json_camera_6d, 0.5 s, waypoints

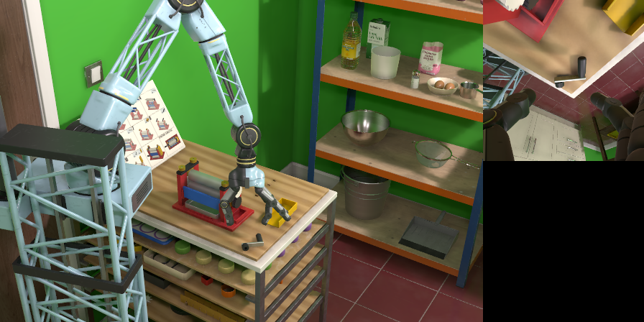R 19 184 2115, 2 97 26, 100 -3 1, 86, tips 0 -56 176, 30 121 160, 0 54 179, -30 124 157. Base. Camera 1347, 0 -86 -51
{"arm": {"position": [0.019, 0.184, 2.115], "rotation": [-0.014, -0.259, 0.966, 1.000, -0.026, 0.008], "gripper": 0.086, "thumb": [0.000, -0.056, 0.176], "index": [0.030, 0.121, 0.160], "middle": [0.000, 0.054, 0.179], "ring": [-0.030, 0.124, 0.157]}, "base": [0.000, 0.000, 0.000]}

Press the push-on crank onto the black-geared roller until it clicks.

{"arm": {"position": [0.036, 0.224, 2.119], "rotation": [-0.155, -0.232, 0.960, 0.987, -0.070, 0.143], "gripper": 0.087, "thumb": [0.000, -0.056, 0.176], "index": [0.030, 0.125, 0.157], "middle": [0.000, 0.054, 0.178], "ring": [-0.030, 0.124, 0.157]}, "base": [0.000, 0.000, 0.000]}
